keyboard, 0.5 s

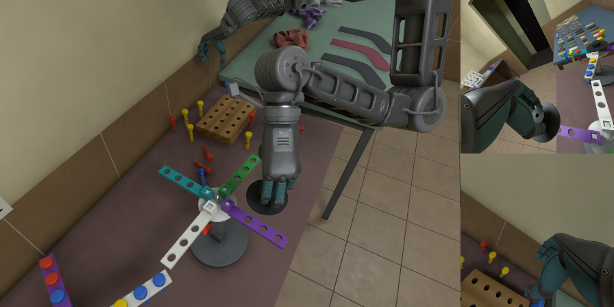R -56 549 962, 0 100 0, -88 0 48, 60, tips 15 9 124, 21 84 125, 4 84 125, -12 85 122. L 80 454 323, 0 100 0, -4 0 100, 26, tips 14 -27 124, 24 -68 125, 6 -68 125, -10 -43 56. Base. Camera 797, 1 74 67, 100 -2 0

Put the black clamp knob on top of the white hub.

L> a74 f46 w47 e16 x15
